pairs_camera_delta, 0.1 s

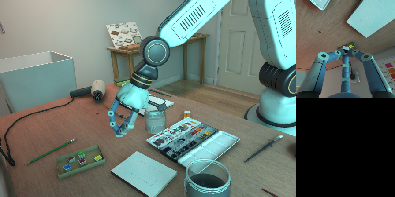R -86 92 619, -41 87 27, -47 5 -88, 4, tips 0 -12 146, 8 8 146, -6 3 144. Base. Camera 409, -7 -92 -39

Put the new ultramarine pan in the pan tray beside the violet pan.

position x=+44 y=-6 z=+4 rotation rx=-2.5 ry=+8.4 rz=+1.1 grip=-4 thumb thumb_x=+0 thumb_y=+4 thumb_z=-2 index index_x=-3 index_y=-5 index_z=-2 middle middle_x=+1 middle_y=+0 middle_z=+0 | base forward=+0 left=+0 turn_left=+0.0
